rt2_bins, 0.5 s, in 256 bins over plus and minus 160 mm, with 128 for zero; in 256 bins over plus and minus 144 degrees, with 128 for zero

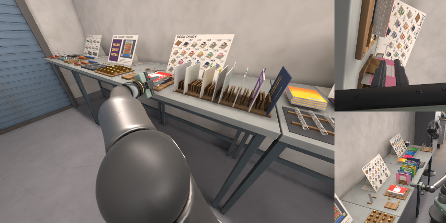R 595 100 66, 73 -69 0, 24 26 94, 16. Base. Head -9 34. Camera 20 137 256, 82 -12 -56, -15 -99 0

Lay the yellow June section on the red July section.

0 78 76 129 113 142 126 219 128 128 128 128 128
